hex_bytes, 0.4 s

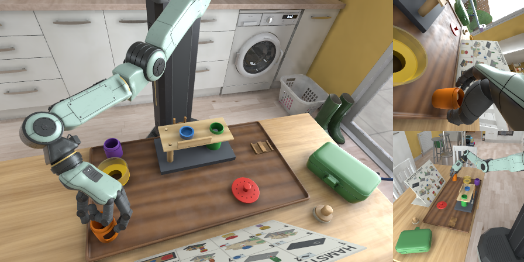R -189 575 207, -5 87 -48, 99 0 -11, 67, tips 20 13 149, 31 99 150, 8 100 150, -13 49 80. Base. Camera 659, 6 73 68, 100 -9 0

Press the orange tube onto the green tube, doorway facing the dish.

80D7FA824800800800B0780187A80180178A8018007877FB800800800800800800
